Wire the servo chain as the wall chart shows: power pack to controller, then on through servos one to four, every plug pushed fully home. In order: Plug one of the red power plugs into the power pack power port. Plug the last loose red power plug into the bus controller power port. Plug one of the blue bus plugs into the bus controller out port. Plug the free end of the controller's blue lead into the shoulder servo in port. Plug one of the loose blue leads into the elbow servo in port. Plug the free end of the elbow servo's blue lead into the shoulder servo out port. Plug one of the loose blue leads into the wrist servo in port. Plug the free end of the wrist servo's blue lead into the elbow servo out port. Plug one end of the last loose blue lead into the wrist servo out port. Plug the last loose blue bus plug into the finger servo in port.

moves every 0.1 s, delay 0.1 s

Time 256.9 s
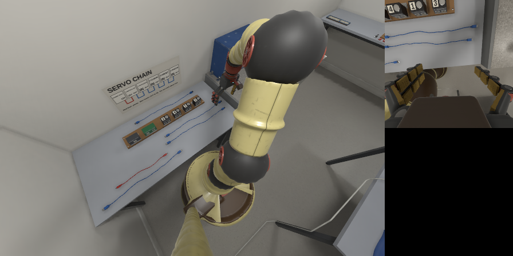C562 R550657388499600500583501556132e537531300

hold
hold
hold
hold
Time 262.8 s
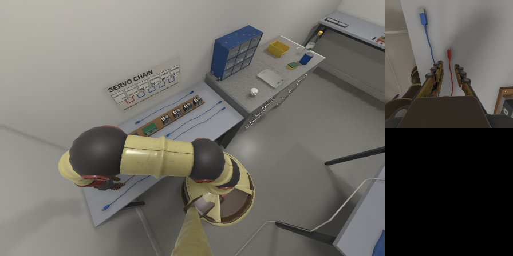C562 R388717268500600500440500580032e455568270

R499517499
R502506500
R502500500
hold
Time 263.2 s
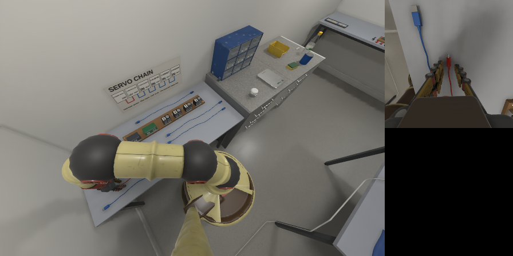C562 R387724267500600500439500579032e453572270

hold
R501498500500500500468
R501498500
hold
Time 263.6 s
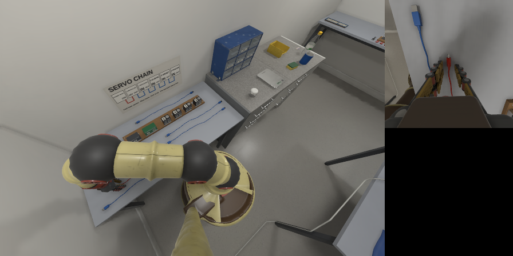C562 R387725267500600500439500579032e452572270

hold
hold
hold
hold
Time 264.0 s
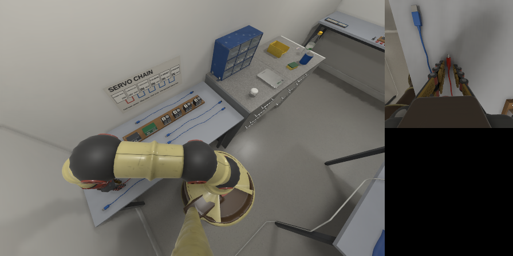C562 R387725267500600500439500579020e452572270

hold
hold
hold
R502496500500501500500
